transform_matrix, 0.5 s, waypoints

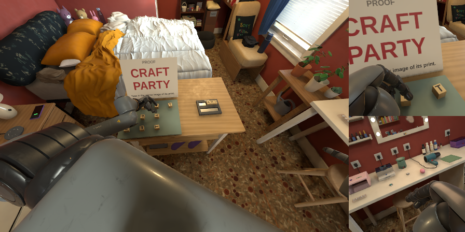R 420 -409 1080, 76 -4 -65, -10 -99 -6, 96, tips 17 -13 122, 29 106 123, 6 107 125, -18 107 121. L 428 331 882, 26 -46 -85, -78 -61 9, 20, tips 17 -21 123, 26 -72 125, 6 -44 75, -13 -40 67. Base. Head 27 58. Camera 112 32 1448, 48 25 -84, 46 -89 0
right matrix: 0.645 -0.104 0.757 0.420 -0.112 -0.993 -0.041 -0.409 0.756 -0.058 -0.652 1.080; gripper: 0.096; thumb: 0.017 -0.013 0.122; index: 0.029 0.106 0.123; middle: 0.006 0.107 0.125; ring: -0.018 0.107 0.121
left matrix: 0.564 -0.783 0.261 0.428 -0.640 -0.615 -0.461 0.331 0.521 0.093 -0.848 0.882; gripper: 0.020; thumb: 0.017 -0.021 0.123; index: 0.026 -0.072 0.125; middle: 0.006 -0.044 0.075; ring: -0.013 -0.040 0.067
base: 0.000 0.000 0.000
head: 0.479 1.004

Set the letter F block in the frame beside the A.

right matrix: 0.646 -0.105 0.756 0.420 -0.113 -0.993 -0.042 -0.409 0.755 -0.058 -0.653 1.080
left matrix: 0.540 -0.804 0.247 0.353 -0.659 -0.587 -0.470 0.416 0.523 0.091 -0.847 0.855; index: 0.025 -0.072 0.125
